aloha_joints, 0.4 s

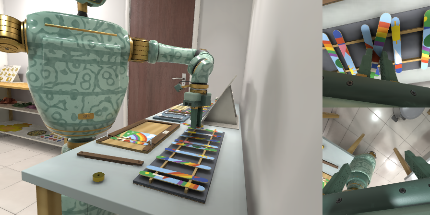R joints 124 52 -93 81 -130 138 158, 528 -355 325, 0 0 -100, 0 -100 0, 110. L joints 93 77 -98 122 109 -94 89, 397 357 66, 0 0 -100, -25 97 0, 17. Torso joints 274. Base. Camera 946 -106 240, -86 48 -16, 48 87 5
[1.630, 1.345, -1.710, 2.129, 1.900, -1.636, 1.547, 0.16, 2.168, 0.910, -1.622, 1.420, -2.271, 2.412, 2.762, 1.00, 0.274, 0.000, 0.000, 0.000]

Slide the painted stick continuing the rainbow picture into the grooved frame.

[1.656, 1.130, -1.729, 2.256, 1.895, -1.689, 1.006, 0.11, 2.169, 0.910, -1.622, 1.420, -2.271, 2.413, 2.761, 1.00, 0.273, 0.000, 0.000, 0.000]
